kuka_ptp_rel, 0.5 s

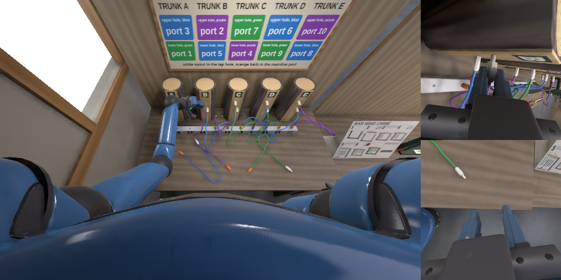R joints 86 -6 130 30 -106 -90, 211 -548 1095, 50 -22 -84, 19 -91 36, 36. L joints -3 24 78 39 -67 12, 691 52 1074, 50 -61 -62, 1 -71 71, 15. Torso joints 831. Base. Head 0 62. Camera 94 0 1738, 47 0 -88, 0 -100 0

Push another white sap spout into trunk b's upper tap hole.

R: PTP_REL {A1 -0.65, A2 0.08, A3 -0.18, A4 -0.41, A5 0.27, A6 0.37}
L: PTP_REL {A1 0.09, A2 3.06, A3 -5.65, A4 1.24, A5 1.87, A6 -1.99}
L: GRIP(0.0)
